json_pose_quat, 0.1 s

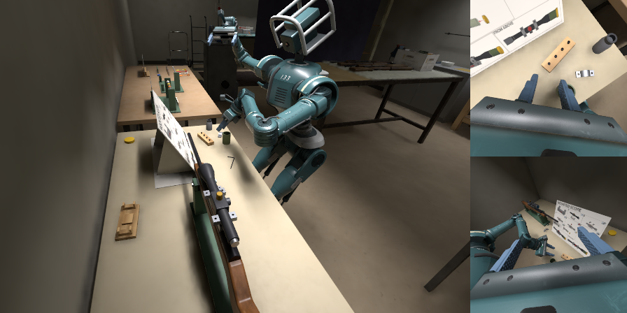R 343 -219 472, 46 81 -36, 85 -52 -8, 110. L 386 -26 111, 45 -30 -84, -69 -71 -12, 42. Base. Camera 699 972 629, -31 -77 -55, -94 33 7
{"right": {"position": [0.343, -0.219, 0.472], "rotation": [0.306, -0.731, -0.383, -0.475], "gripper": 0.110}, "left": {"position": [0.386, -0.026, 0.111], "rotation": [0.051, 0.883, -0.375, 0.276], "gripper": 0.042}, "base": [0.000, 0.000, 0.000]}

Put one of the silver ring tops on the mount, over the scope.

{"left": {"position": [0.382, -0.035, 0.108], "rotation": [0.053, 0.887, -0.366, 0.276], "gripper": 0.074}}
